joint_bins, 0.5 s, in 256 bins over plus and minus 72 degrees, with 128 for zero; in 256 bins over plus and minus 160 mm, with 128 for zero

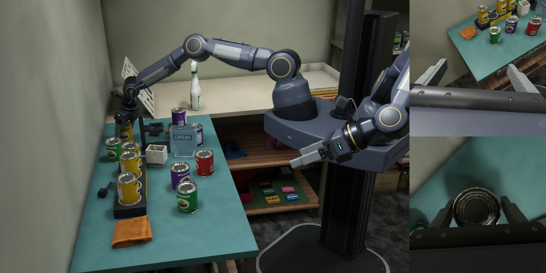R joints 62 64 18 41 137 -44 34, 422 -773 50, 11 -32 -94, -95 -31 0, 83. L joints 18 21 0 121 69 43 26, 457 151 283, 44 -74 -51, -90 -37 -24, 110. Torso joints 560. Base. Camera 1189 619 766, -60 -67 -44, -73 68 -4

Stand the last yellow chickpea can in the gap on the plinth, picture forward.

128 128 128 128 128 127 128 132 128 128 128 128 128 128 128 255 128 128 128 128
